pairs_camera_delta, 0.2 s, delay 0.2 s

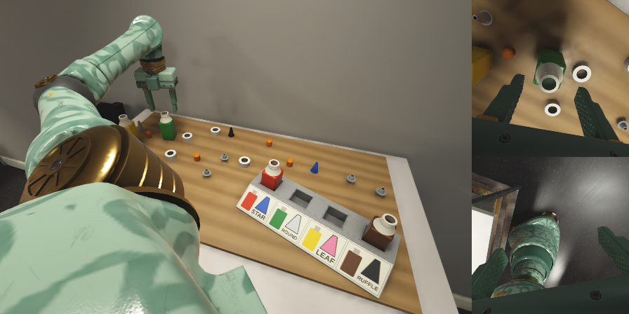R 403 330 -24, 0 74 67, 24 65 -72, 110. L -233 -161 723, 0 75 66, 100 3 -3, 62. Base. Head 63 42. Camera 497, 0 -74 -67

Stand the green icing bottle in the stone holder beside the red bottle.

R: position x=+0 y=+0 z=+0 | L: position x=-1 y=+6 z=+6 rotation rx=+0.4 ry=-0.2 rz=+0.2 | base forward=+0 left=+0 turn_left=+0.0
